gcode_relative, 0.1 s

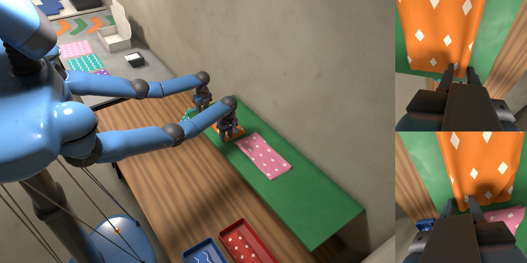R 729 -118 315, 4 0 -100, 100 -1 4, 37. L 730 107 315, 4 0 -100, -100 1 -4, 35. Base. Camera 73 -854 1348, 38 58 -72, 85 -53 2

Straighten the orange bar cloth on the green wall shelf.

T1 G91 G1 X1.7 Y-0.1 Z-0.2 A0.0 B-0.4 C0.0 S23.8
T2 G91 G1 X1.7 Y-0.1 Z0.0 A0.0 B-0.3 C0.0 S23.9
